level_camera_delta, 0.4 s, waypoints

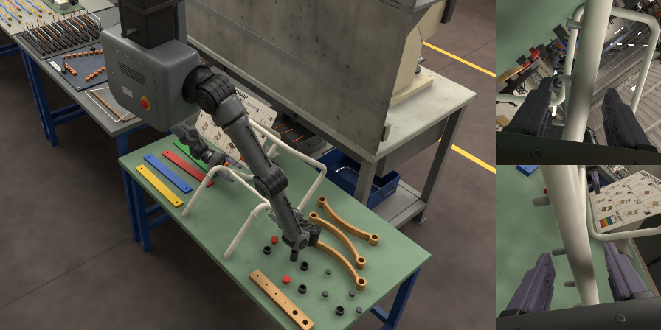R 162 1494 1439, -56 19 81, 47 -73 50, 56. L -10 1492 1644, 78 8 -62, 47 -73 49, 56. Base. Camera 1593, 2 66 75, 100 -3 0

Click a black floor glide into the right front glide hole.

R510496485500500500500 L487499510500500500500 B500500500
